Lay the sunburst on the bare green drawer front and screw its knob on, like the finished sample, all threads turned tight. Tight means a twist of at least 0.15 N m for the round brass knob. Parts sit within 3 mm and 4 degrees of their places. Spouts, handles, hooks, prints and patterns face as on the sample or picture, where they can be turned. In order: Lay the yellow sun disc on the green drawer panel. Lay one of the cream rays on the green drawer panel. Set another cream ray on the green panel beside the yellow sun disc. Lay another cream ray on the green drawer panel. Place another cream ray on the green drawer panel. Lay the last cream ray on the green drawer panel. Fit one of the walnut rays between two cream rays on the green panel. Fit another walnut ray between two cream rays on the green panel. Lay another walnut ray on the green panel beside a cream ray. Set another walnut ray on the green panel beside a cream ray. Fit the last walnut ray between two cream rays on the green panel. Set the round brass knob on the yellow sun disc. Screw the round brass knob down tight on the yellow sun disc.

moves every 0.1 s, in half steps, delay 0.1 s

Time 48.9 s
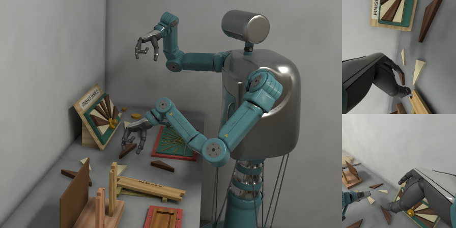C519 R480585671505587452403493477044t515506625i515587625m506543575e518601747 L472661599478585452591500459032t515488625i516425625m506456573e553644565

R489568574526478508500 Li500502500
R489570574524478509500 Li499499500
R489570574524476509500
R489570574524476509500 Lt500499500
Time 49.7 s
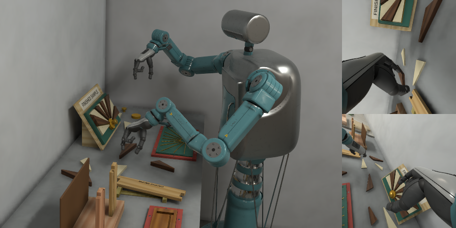C519 R475616704502599487418494443044t515506625i515587625m506543575e538611766 L472661599478585452591500459030t515484625i515422626m506456574e553644565

R490570576521478515500
R492572575521476515500
R493572574521476515500
R492572575519478516500
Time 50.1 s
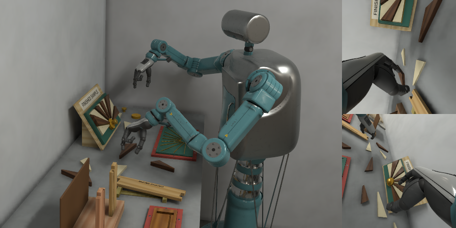C519 R473631721492600502430496429044t515506625i515587625m506543575e550612773 L472661599478585452591500459030t515484625i515422626m506456574e553644565

R493572577519478519500
R493572577519478519500
R493572577519478519500
R493572577517478520500
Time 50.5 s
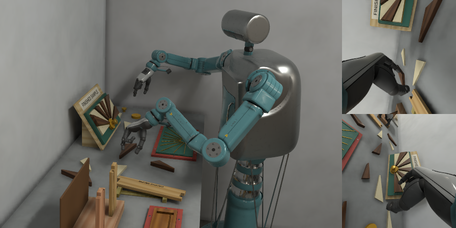C519 R470647738477596513443497418044t515507625i515587625m506543575e560610778 L472661599478585452591500459030t515484625i515422626m506456574e553644565

R494574576515478521500
R494574576515478521500
R494576571512480521500
R493576562511482519500
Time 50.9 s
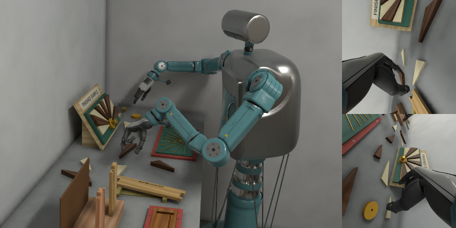C519 R468662755460590518457499410044t515507625i515587625m506543575e565613779 L472661599478585452591500459030t515484625i515422626m506456574e553644565

R496568544508486514500
R499554526505492509500
R500530512
R499510503
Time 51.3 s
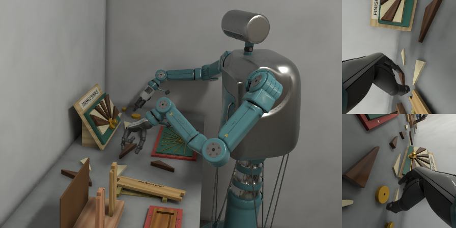C519 R467675763451585518465499406044t515507625i515587625m506543575e566621776 L472661599478585452591500459030t515484625i515422626m506456574e553644565

R500500500503500501500
R500500500
hold
hold
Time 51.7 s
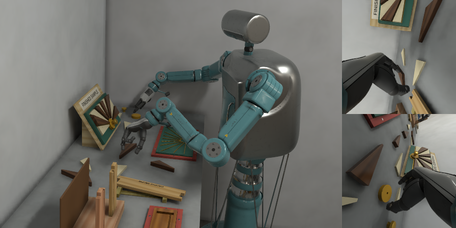C519 R467676763450585519465500406044t515507625i515587625m506543575e566621776 L472661599478585452591500459030t515484625i515422626m506456574e553644565

R499498498e501520490
Re503542477
Re501554467
Re498556462
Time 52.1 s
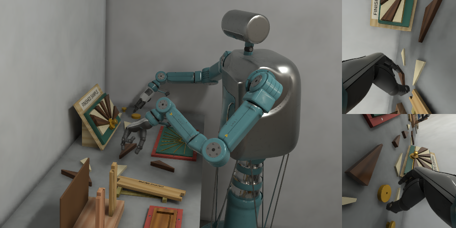C519 R467675763450585519465500406044t515507625i515587625m506543575e566628772 L472661599478585452591500459030t515484625i515422626m506456574e553644565

R500502500500500500500e493554457
Re489552455
R498500501e484548451
Re487534463
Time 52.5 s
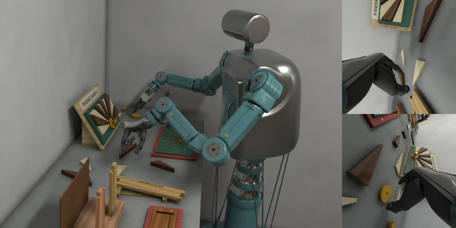C519 R467676763450585518465500406044t515507625i515587625m506543575e564639762 L472662599478585452591500459030t515484625i515422626m506456574e553644565

R500500500
hold
hold
hold
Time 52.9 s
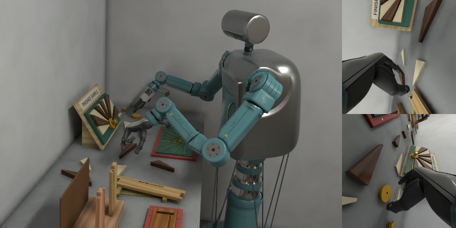C519 R467676763450585519465500406044t515507625i515587625m506543575e564641760 L472661599478585452591500459030t515484625i515422626m506456574e553644565

R496522500 L480516502500486500500t500498500i500503500
R492542502 L461534505500472500500t500496500i501504500
R492544502 L451546508500466500500t500492499i501508499m500500498
R497530502t500501500i500497500 L455550506500468500500t500499500i500501500m501500500
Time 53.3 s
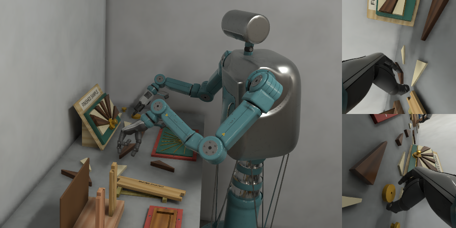C519 R466682764450585518465500406044t515507625i515587625m506543575e562642758 L466668599487585449597500475025t515481624i516426626m506456574e549644573

R500518500t500503500i500494500 L469552502500478500500m500500501
R500510500 L482548501499488503500m500500501
Rt500503500i500495500 L494530501
Rt500503500i500495500 L500510500500498500500
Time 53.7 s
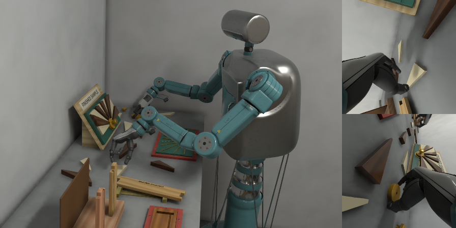C519 R465685764450585519465500406038t515509625i515581625m506543575e562642757 L461677600492585447599500486026t515482625i515425626m506457574e548644579

Rt500503500i500495500
Rt500503500i500495500
Rt500504500i500495500
Rt500501500i500499500
Rt500505500i500496500m500500498
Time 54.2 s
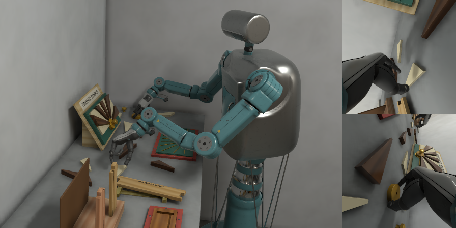C519 R466685764450585519465500406034t515511625i515576625m506544574e562642757 L461677600493585447599500486026t515482625i515425626m506456574e547644580

R500498500t501509499i501492499m500500497
R502482499t501510499i501490499m500500497
R504464495500498500500t501512499i501488498m500500497
R514444485500492500500m500500497 L500500500
R526436470500484500500m500500497
